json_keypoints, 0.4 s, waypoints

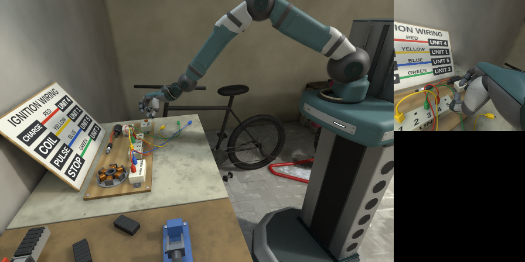R 708 -332 953, 58 13 -81, 46 -87 19, 11, tips 17 28 106, 17 65 108, 7 44 74. Base. Camera 727 556 1327, -24 -85 -47, -96 29 -5
{"arm": {"points": [638.5, -347.1, 1050.0, 700.6, -318.2, 950.2, 714.9, -345.4, 956.1], "thumb": [17.0, 28.2, 106.3], "index": [17.4, 65.1, 107.8], "middle": [6.6, 43.7, 74.2]}, "base": [0.0, 0.0, 0.000]}

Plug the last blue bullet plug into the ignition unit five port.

{"arm": {"points": [576.4, -375.3, 1047.8, 594.2, -363.0, 928.8, 614.7, -385.7, 933.6], "thumb": [17.2, 28.4, 106.3], "index": [17.5, 65.6, 107.8], "middle": [6.6, 43.8, 74.4]}, "base": [-0.1, 0.0, 0.000]}
